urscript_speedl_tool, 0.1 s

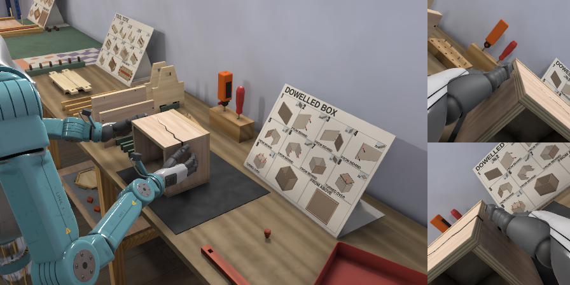R -116 629 1045, -21 15 97, 98 9 19, 14, tips 69 88 86, 32 113 119, 7 122 125. L -214 629 1181, 86 15 -49, -48 -9 -87, 16, tips 70 -86 88, 32 -112 119, 7 -121 125. Base. Camera 739, 1 48 88, 100 -1 0

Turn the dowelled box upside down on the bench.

speedl(in_tool([0.004, 0.030, -0.080, -0.02, -0.04, 0.03]), a=5) # right
rq_move(236) # right
set_thumb([0.000, 0.000, 0.000]) # right
set_index([-0.001, 0.010, 0.001]) # right
set_middle([-0.002, 0.016, -0.004]) # right
speedl(in_tool([-0.006, -0.031, -0.080, -0.01, -0.05, -0.11]), a=5) # left
rq_move(238) # left
set_thumb([0.000, 0.000, 0.000]) # left
set_index([-0.006, -0.018, -0.002]) # left
set_middle([-0.009, -0.019, -0.002]) # left
set_base([0.000, 0.000, 0.00])
